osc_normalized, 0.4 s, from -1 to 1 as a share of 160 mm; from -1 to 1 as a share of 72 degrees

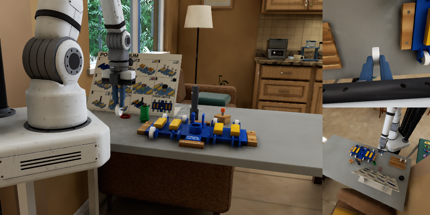R 305 206 926, 0 1 -100, 72 -69 -1, 13. Base. Camera -60 -752 1169, 48 84 -24, 87 -49 2

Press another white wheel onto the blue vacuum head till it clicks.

[0.367, -0.438, 0.046, 0.000, 0.000, 0.000, 1.00, 0.000, 0.000, 0.000]
